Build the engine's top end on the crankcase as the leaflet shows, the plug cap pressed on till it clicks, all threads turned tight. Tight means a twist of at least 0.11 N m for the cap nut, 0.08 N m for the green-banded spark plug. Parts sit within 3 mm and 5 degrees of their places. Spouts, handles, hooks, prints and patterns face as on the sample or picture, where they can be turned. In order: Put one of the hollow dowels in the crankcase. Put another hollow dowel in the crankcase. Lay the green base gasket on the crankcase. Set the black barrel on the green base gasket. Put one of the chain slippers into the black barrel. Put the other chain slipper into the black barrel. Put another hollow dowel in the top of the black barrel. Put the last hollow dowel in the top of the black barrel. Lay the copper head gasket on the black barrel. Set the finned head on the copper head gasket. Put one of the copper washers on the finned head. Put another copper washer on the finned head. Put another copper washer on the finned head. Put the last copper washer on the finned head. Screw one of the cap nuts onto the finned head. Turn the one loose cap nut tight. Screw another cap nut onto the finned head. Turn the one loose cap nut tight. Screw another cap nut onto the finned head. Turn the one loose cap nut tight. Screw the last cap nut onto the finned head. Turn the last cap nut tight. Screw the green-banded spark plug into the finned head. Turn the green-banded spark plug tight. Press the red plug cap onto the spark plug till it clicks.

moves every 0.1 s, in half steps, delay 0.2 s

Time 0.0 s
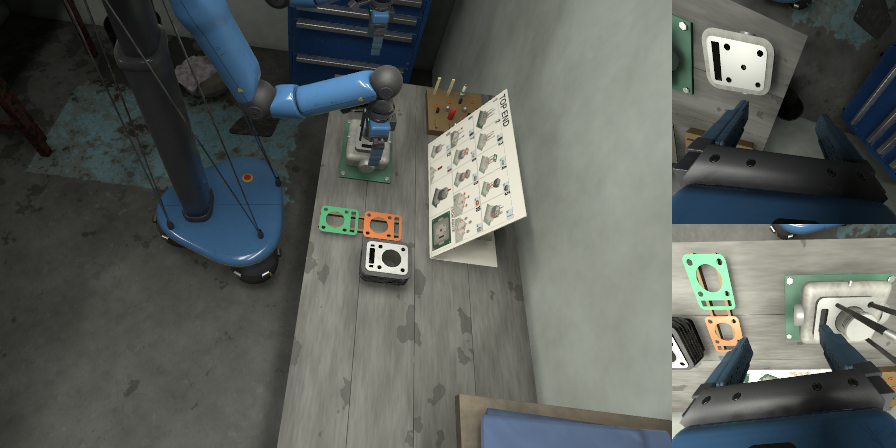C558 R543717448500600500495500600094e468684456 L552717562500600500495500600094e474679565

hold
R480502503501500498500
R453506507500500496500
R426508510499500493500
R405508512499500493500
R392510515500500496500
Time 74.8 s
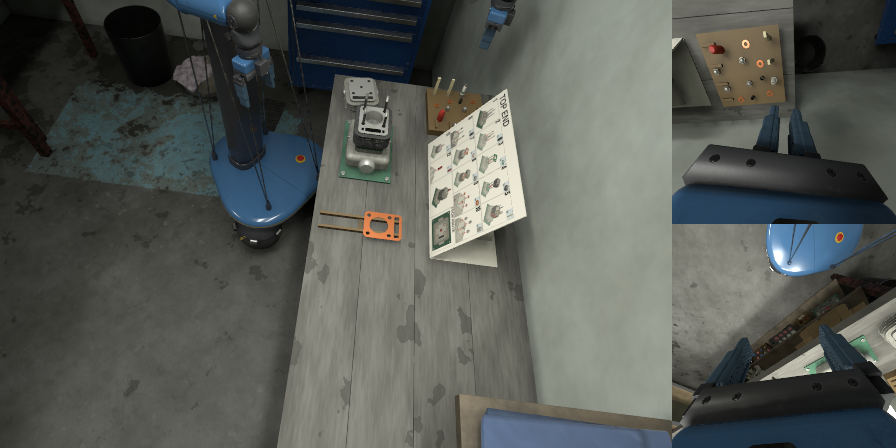C558 R463709487508599494560500580094e398661542 L637701546500600500536500593017e562650573

L480518499500494500500
L455538494500488500500
L437554491500484500500
L428562486500480500500
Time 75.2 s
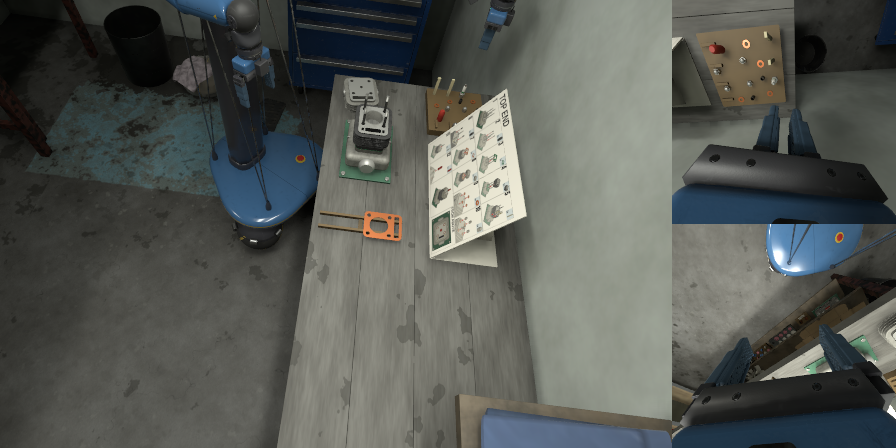C558 R464709487508599494560500580094e398661542 L636702546500600499534500594017e560651573

L425564487500478500500
L429560489500480500500
L443550492500484500500
L460538494500488500500
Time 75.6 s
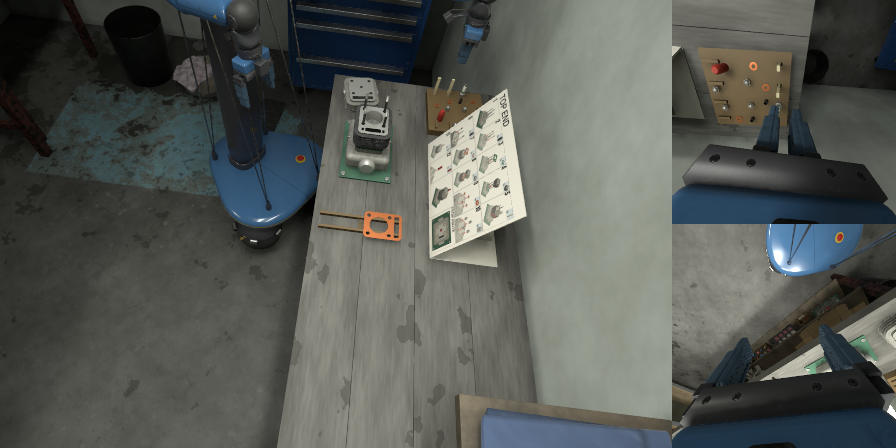C558 R463709487508599494560500580094e398661542 L621715544500600500521500598017e547662575

L475526496499492502500
L485518499499494502500
L492512498
L494508499500498500500
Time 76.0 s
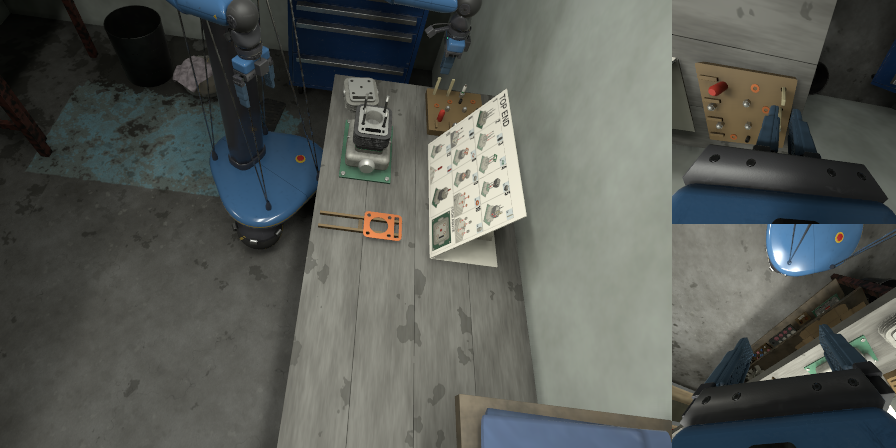C558 R463709487508599494560500580094e398661542 L611724543500600500511500599017e539666577

hold
hold
hold
L500516500
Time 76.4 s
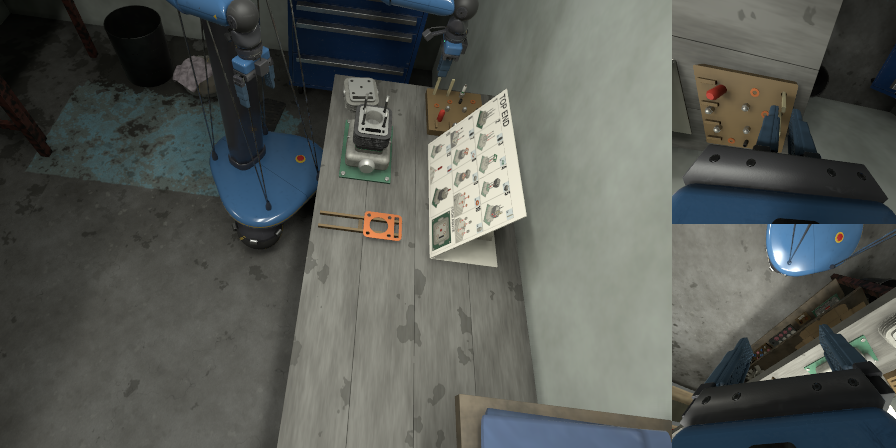C558 R463709487508599494560500580094e398661542 L609726543500600500509500600017e537667578

L500534500
L498536499
L500530500
L500522500
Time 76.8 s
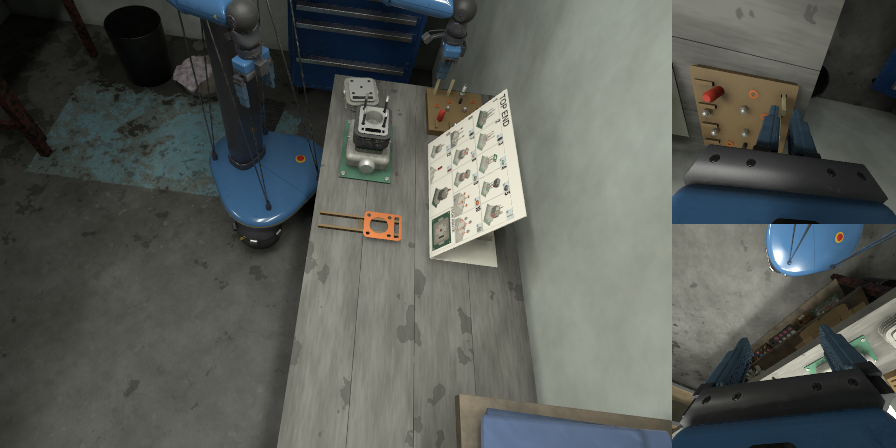C558 R463709487508599494560500580094e398661542 L609730543500600500509500600017e538667577

L500514500
L500506500
hold
hold
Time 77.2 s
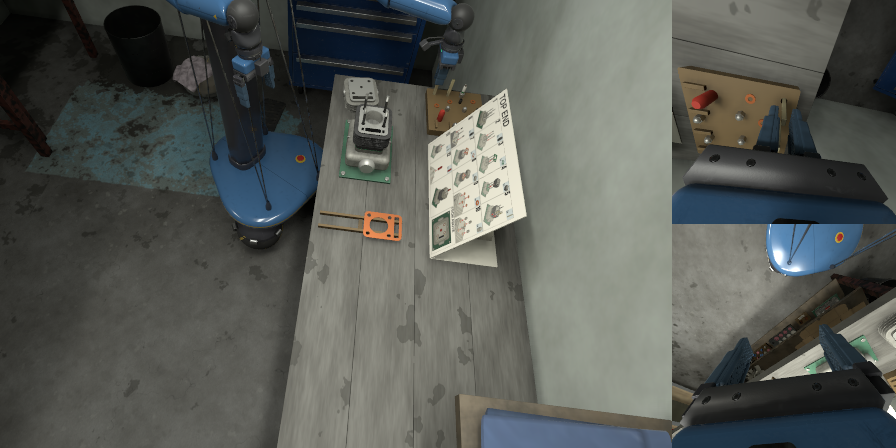C558 R463709487508599494560500580094e398661542 L609735542500600500509500600017e538667577

L500500500500500500483
hold
hold
hold
hold
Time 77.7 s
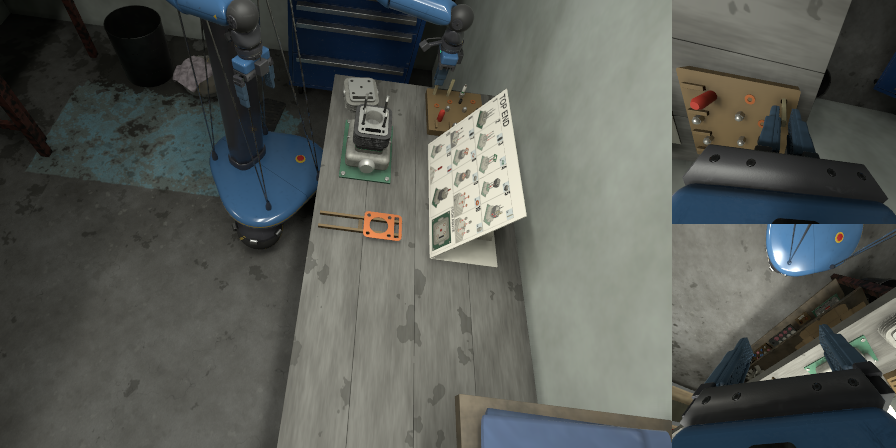C558 R463709487508599494560500580094e398661542 L609736542500600500509500600008e538667577

hold
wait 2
L500474500
L497450496500498500500
L485444481500484500500
